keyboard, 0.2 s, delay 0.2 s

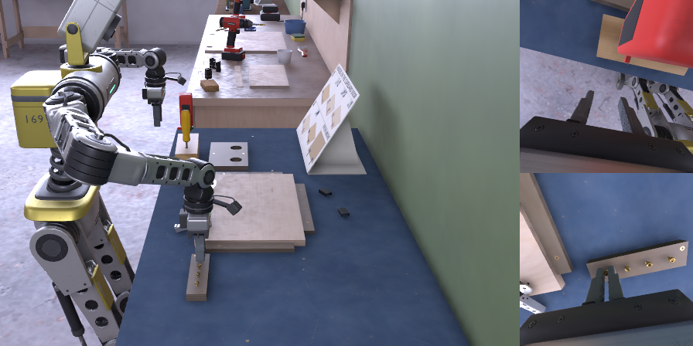R -132 762 1276, 0 100 0, 2 0 -100, 8. L -333 667 1980, 0 100 0, 5 0 -100, 44. Base. Camera 1647, 0 40 92, 100 -1 0

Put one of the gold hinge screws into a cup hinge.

R> r16 w6 x8
